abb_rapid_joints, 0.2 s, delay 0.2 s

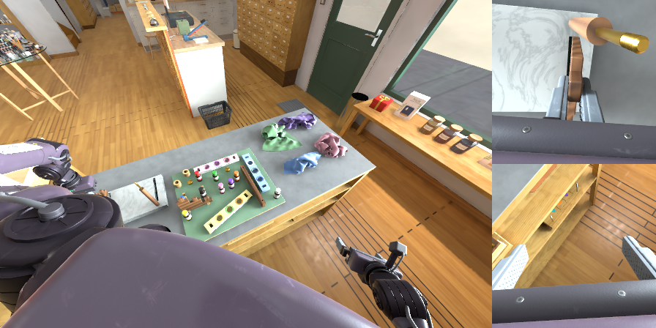R joints -45 19 7 136 -13 -49 28, 370 -259 193, 64 0 -77, 1 -100 0, 110. L joints 63 97 -115 57 -51 24 -72, 125 755 147, -12 2 -99, -75 65 10, 12. Torso joints 889. Base. Camera 120 34 793, 56 25 -79, 41 -91 0
T_ROB_R: MoveAbsJ [-45.5,18.9,7.3,135.6,-13.5,-49.1,28.3], vmax, fine, tool0;
T_ROB_R: g_MoveTo 110.0;
T_ROB_L: MoveAbsJ [63.3,96.9,-114.9,56.9,-50.5,23.5,-72.1], vmax, fine, tool0;
T_ROB_L: g_MoveTo 11.6;
Set_torso [889.2];
Set_base [0.0,0.0,0.0];

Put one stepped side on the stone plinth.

T_ROB_L: MoveAbsJ [62.9,96.1,-116.0,56.7,-49.0,24.1,-70.9], vmax, fine, tool0;
T_ROB_L: g_MoveTo 0.4;
